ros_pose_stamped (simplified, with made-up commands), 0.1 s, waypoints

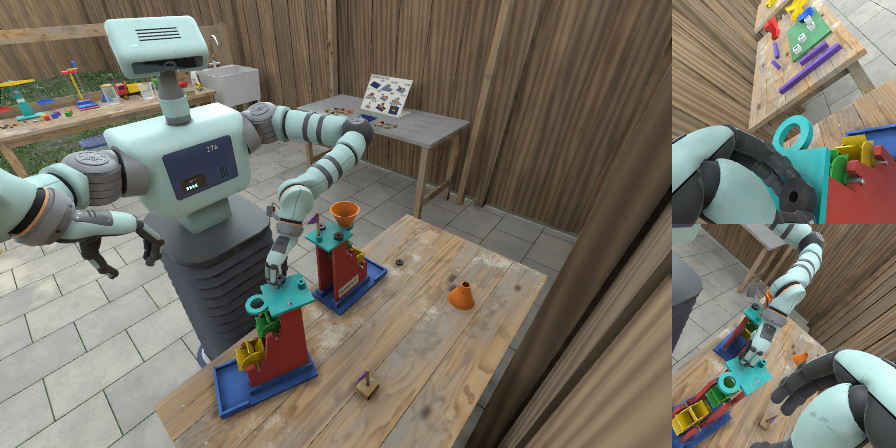R 436 -282 561, -9 -2 -100, 9 100 -3, 34, tips 13 16 104, 20 63 105, 6 62 105. L 400 -22 308, 0 -1 -100, -38 93 -1, 22, tips 13 -22 104, 20 -57 106, 5 -56 104. Base. Camera 886 -314 867, -57 58 -59, 73 69 -3
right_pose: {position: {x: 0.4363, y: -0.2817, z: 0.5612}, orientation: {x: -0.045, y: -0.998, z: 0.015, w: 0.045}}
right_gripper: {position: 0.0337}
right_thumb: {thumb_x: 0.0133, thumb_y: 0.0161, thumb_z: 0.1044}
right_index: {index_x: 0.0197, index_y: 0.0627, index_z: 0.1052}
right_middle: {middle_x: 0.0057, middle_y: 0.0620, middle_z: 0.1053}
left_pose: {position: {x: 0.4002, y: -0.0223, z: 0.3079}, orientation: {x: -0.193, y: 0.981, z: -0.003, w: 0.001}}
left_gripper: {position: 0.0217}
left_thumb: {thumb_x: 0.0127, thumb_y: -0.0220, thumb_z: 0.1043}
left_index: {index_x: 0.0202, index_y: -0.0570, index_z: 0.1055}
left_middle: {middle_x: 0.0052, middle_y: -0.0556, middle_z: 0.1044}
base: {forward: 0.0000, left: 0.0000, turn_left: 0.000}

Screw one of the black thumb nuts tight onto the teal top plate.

right_pose: {position: {x: 0.4368, y: -0.2821, z: 0.5609}, orientation: {x: -0.045, y: -0.998, z: 0.015, w: 0.046}}
right_gripper: {position: 0.0345}
right_thumb: {thumb_x: 0.0132, thumb_y: 0.0162, thumb_z: 0.1044}
right_index: {index_x: 0.0206, index_y: 0.0627, index_z: 0.1049}
right_middle: {middle_x: 0.0057, middle_y: 0.0621, middle_z: 0.1053}
left_pose: {position: {x: 0.4029, y: -0.0231, z: 0.3085}, orientation: {x: -0.079, y: 0.997, z: -0.006, w: 0.001}}
left_gripper: {position: 0.0080}
left_thumb: {thumb_x: 0.0135, thumb_y: -0.0356, thumb_z: 0.1012}
left_index: {index_x: 0.0191, index_y: -0.0481, index_z: 0.1035}
left_middle: {middle_x: 0.0051, middle_y: -0.0512, middle_z: 0.1029}
base: {forward: 0.0006, left: 0.0008, turn_left: 0.000}
